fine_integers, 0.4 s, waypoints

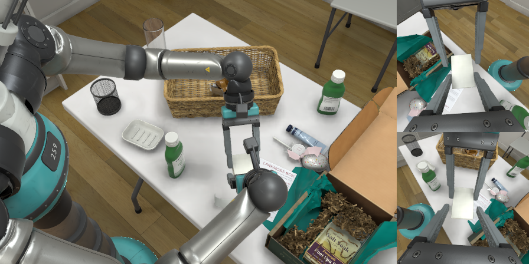R 447 62 220, -5 61 -79, 100 8 0, 68. L 443 106 214, 4 -55 -83, -100 -8 0, 53. Camera 352 -402 1029, -1 59 -80, 100 -4 -4
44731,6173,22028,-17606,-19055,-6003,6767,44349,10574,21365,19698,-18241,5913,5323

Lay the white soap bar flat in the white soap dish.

44796,5213,22721,-17607,-19049,-5998,6809,44346,10574,21475,19689,-18239,5945,4327
